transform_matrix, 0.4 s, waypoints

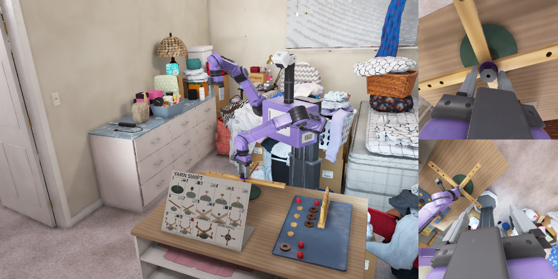R 497 -132 1338, 0 0 -100, 0 -100 0, 94. L 489 101 922, 0 0 -100, -9 100 0, 47. Base. Camera 1498 1486 1770, -47 -81 -34, -85 52 -6
right matrix: 1.000 -0.001 0.000 0.497 -0.001 -1.000 0.000 -0.132 0.000 0.000 -1.000 1.338; gripper: 0.094
left matrix: -0.996 -0.086 0.000 0.489 -0.086 0.996 -0.001 0.101 0.000 -0.001 -1.000 0.922; gripper: 0.047
base: 0.000 0.000 0.000

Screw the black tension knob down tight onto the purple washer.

left matrix: -0.558 -0.830 0.001 0.489 -0.830 0.558 -0.002 0.102 0.001 -0.002 -1.000 0.921
